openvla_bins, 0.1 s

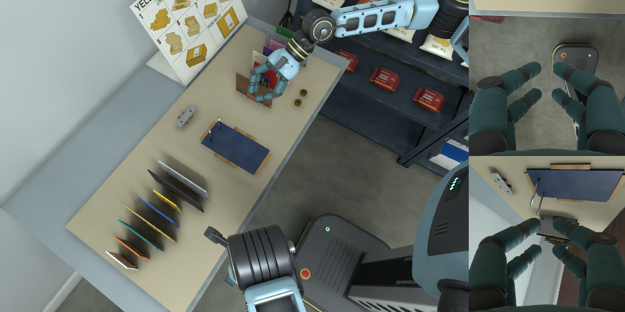R 66 -176 787, -62 62 48, 68 73 -6, 13, tips 19 -14 131, 19 15 131, -19 15 131, -19 -15 131. L 33 213 549, 1 41 91, 54 -77 34, 12, tips 19 14 131, 19 -14 131, -19 -14 131, -19 14 131. Base. Camera 1674, -1 -41 -91

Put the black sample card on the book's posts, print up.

137 116 132 153 104 133 30 128 128 128 128 128 128 128 128 128 128 128 128 128 128 128 128 128 128 29 128 128 128 128 128 128 128 128 128 128 128 128 128 128 128
